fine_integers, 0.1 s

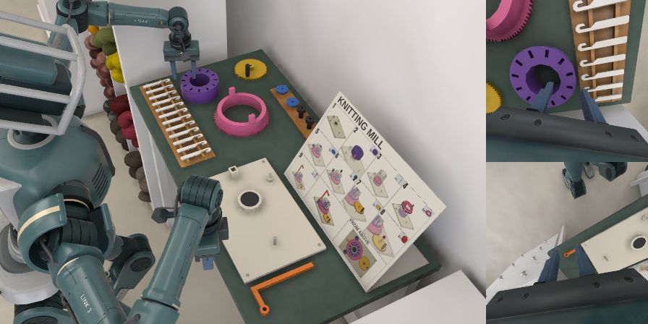R 304 -308 223, 0 1 -100, 23 97 1, 31. L 458 471 74, 1 0 -100, -95 31 -1, 52. Base. Camera 184 -861 1143, 23 63 -74, 94 -34 0
30375,-30755,22331,-3585,-31173,-92,3054,45838,47144,7389,-18414,25365,-61,5184,0,0,0

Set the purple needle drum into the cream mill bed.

30402,-30750,22344,-3583,-31174,-90,3054,45852,47133,7100,-18394,25386,-59,5184,-15,16,0
